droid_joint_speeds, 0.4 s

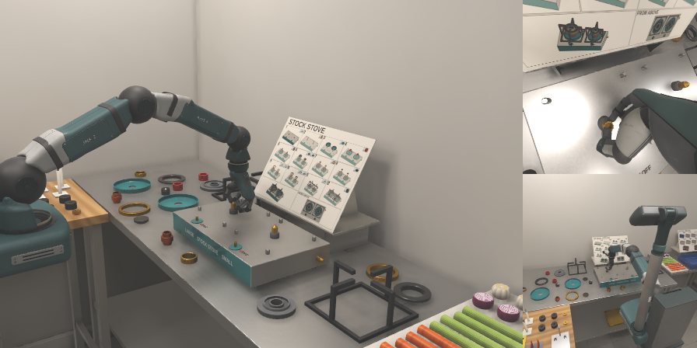R joints -3 58 61 62 69, 697 71 98, -24 55 -80, 33 -73 -60, 8, tips 18 32 107, 18 64 107, 6 45 63. Torso joints 684. Base. Camera -192 -1277 695, 57 77 -29, 80 -59 1

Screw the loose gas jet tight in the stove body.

[-0.07, -0.17, 0.34, -0.16, 2.16, 1.00, 0.000, 0.000, 0.000, 0.000, 0.000, 0.000, 0.000, 0.000, 0.000, 0.000, 0.000, 0.000, 0.000]
